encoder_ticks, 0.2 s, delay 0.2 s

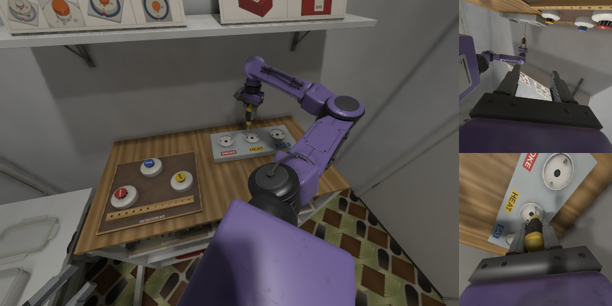R joints 69 115 113 92 -44 -114 116, 288 -664 207, 0 0 -100, 99 -16 0, 30. L joints 80 74 76 122 14 -47 -103, 396 81 194, 0 -100 -6, 100 0 -1, 60. Torso joints 802. Base. Head -62 49. Camera 86 -69 645, 30 -58 -76, -89 -46 0
2834,3353,3330,3099,1550,755,3371,30,2956,2885,2908,3434,2209,1509,881,60,802,0,0,2048,1337,2606

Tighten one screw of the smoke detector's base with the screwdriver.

2843,3354,3352,3092,1572,708,3303,20,2956,2886,2908,3434,2209,1507,880,60,802,0,0,2048,1337,2606
